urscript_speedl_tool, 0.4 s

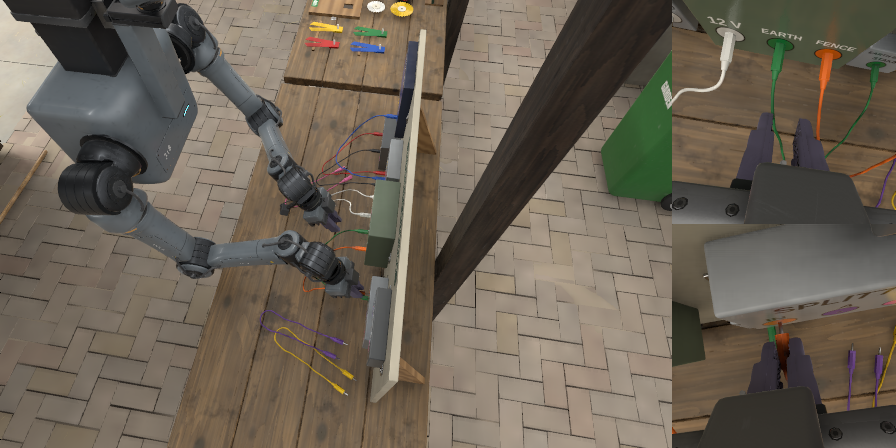R 56 1057 362, 49 87 -7, -16 0 -99, 11. L -4 1032 558, 49 87 -8, -15 0 -99, 21. Base. Camera 1242, 0 88 48, 100 0 0

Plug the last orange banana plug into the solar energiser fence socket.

speedl(in_tool([0.008, -0.001, 0.004, 0.00, 0.00, 0.00]), a=5) # right
rq_move(254) # right
speedl(in_tool([0.002, -0.003, 0.002, 0.00, 0.00, 0.00]), a=5) # left
rq_move(197) # left
set_base([0.000, 0.000, 0.000])
